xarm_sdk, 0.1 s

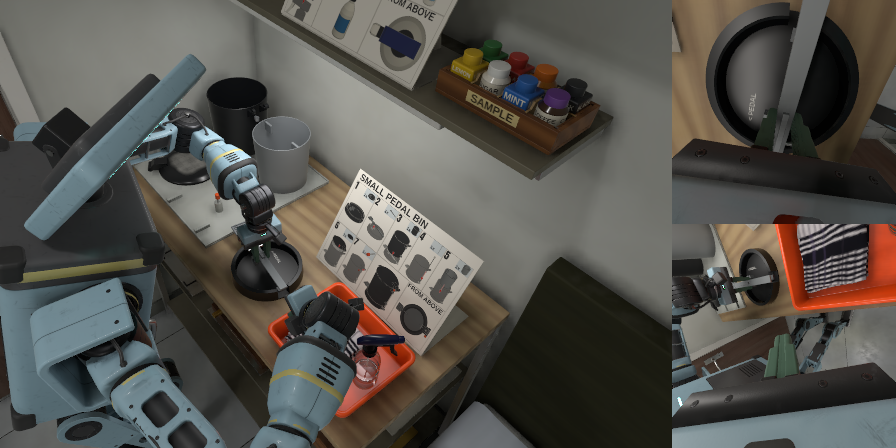R 363 -243 255, -6 64 -77, 13 -76 -64, 0. L 417 101 56, -1 -1 -100, -100 -8 1, 21. Base. Camera 123 -787 1137, 36 60 -72, 88 -47 5
right.set_servo_cartesian([362.5, -243.1, 254.8, -140.4, -2.3, 7.7])
right.set_gripper_position(0)
left.set_servo_cartesian([417.0, 101.1, 55.9, 179.2, -0.6, -85.2])
left.set_gripper_position(161)
base.move(0.0, 0.0, 0.0)

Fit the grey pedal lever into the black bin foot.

right.set_servo_cartesian([362.4, -242.9, 254.9, -140.4, -2.2, 7.7])
left.set_servo_cartesian([426.6, 86.5, 54.2, 179.4, -0.5, -85.7])
left.set_gripper_position(0)
base.move(-0.1, 0.0, 0.0)
